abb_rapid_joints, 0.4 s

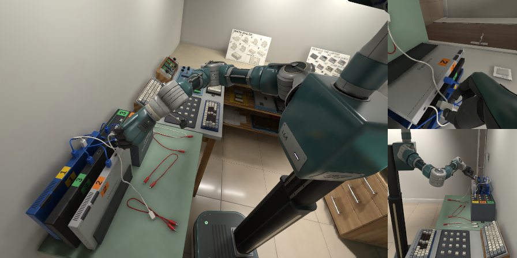R joints 58 47 -66 116 38 -54 -29, 589 -71 264, 74 -22 -64, 18 98 -13, 2, tips 16 35 124, 16 59 125, 7 45 63, -10 43 56, -22 42 51. Torso joints 794. Base. Camera 440 329 716, -14 -72 -68, -99 4 16
MoveAbsJ [58.1,46.9,-65.8,116.0,38.1,-54.2,-28.8], vmax, fine, tool0;
g_MoveTo 2.3;
Set_thumb [16.5,34.8,124.2];
Set_index [16.5,59.0,124.9];
Set_middle [6.9,45.1,62.6];
Set_ring [-10.0,43.4,55.9];
Set_little [-22.2,42.3,50.7];
Set_torso [794.4];
Set_base [0.0,0.0,0.0];

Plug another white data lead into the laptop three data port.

MoveAbsJ [55.3,45.2,-63.8,107.8,36.9,-41.7,-29.8], vmax, fine, tool0;
g_MoveTo 0.0;
Set_thumb [16.5,41.7,122.2];
Set_index [16.4,52.0,122.9];
Set_ring [-10.3,42.7,55.7];
Set_little [-21.7,41.9,50.7];
